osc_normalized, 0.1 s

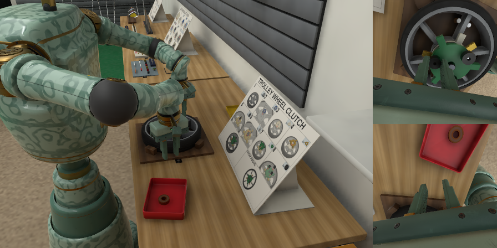R 400 -128 101, 0 0 -100, -83 -57 0, 30. L 410 131 101, 1 -1 -100, -92 -39 0, 22. Base. Camera 504 -908 679, -6 86 -51, 100 6 -1

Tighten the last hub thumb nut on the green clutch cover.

[0.000, 0.000, 0.000, 0.000, 0.000, 0.000, 0.45, 0.003, 0.001, 0.000, 0.000, -0.001, -0.033, 1.00, 0.000, 0.000, 0.000]
